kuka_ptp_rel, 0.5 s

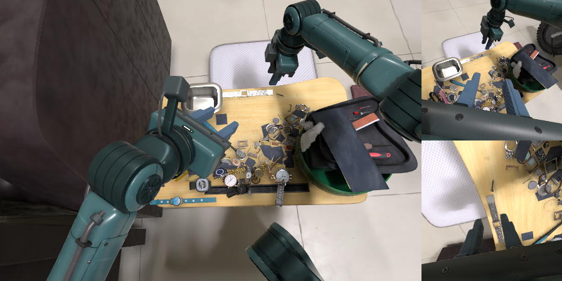R joints 34 40 -20 40 56 -71 -67, 489 -509 94, 12 12 -99, -70 71 0, 30. L joints 54 -3 -69 83 58 -57 170, 418 -238 330, 9 -74 -67, -99 -13 0, 40. Torso joints 81. Camera 274 -127 729, 31 -17 -94, -71 -70 -10

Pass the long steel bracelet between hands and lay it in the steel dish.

R: PTP_REL {A1 0.16, A2 -0.34, A3 0.00, A4 -0.95, A5 -0.09, A6 0.55, A7 -0.55}
L: PTP_REL {A1 -0.52, A2 0.01, A3 -0.01, A4 -0.18, A5 -0.31, A6 0.26, A7 -0.38}
SET_torso({t1 -46.6})
